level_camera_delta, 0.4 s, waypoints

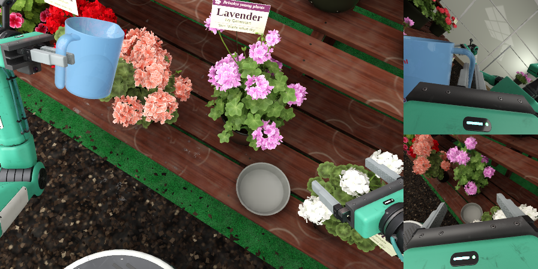R 280 601 174, -29 60 75, 92 -3 38, 110. L -262 508 379, 93 -14 -35, -37 -58 -73, 10. Camera 1348, 0 92 40, 100 0 0

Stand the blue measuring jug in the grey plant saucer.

R500500500500500500500 L627506425520492492491
